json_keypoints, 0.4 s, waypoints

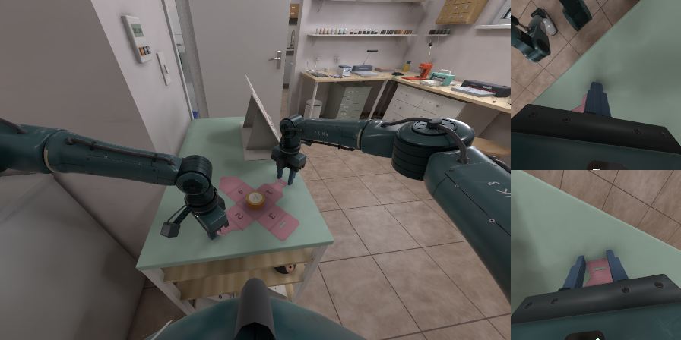R 592 -112 12, 0 0 -100, -71 -70 0, 39. L 364 116 16, -1 0 -100, 71 70 -1, 0. Base. Head 0 39. Camera 114 0 439, 78 0 -63, 0 -100 0
{"right": {"points": [591.8, -112.1, 132.1, 613.2, -91.7, 12.1, 571.2, -133.1, 12.0]}, "left": {"points": [364.5, 115.8, 136.1, 370.9, 122.5, 16.1, 356.6, 108.5, 16.2]}, "base": [0.0, 0.0, 0.000], "head": [-0.002, 0.680]}

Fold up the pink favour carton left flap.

{"right": {"points": [591.7, -112.0, 130.0, 611.4, -92.7, 10.0, 572.1, -131.4, 10.0]}, "left": {"points": [376.1, 103.7, 136.8, 383.5, 110.4, 16.8, 369.2, 96.4, 16.8]}, "head": [0.000, 0.681]}
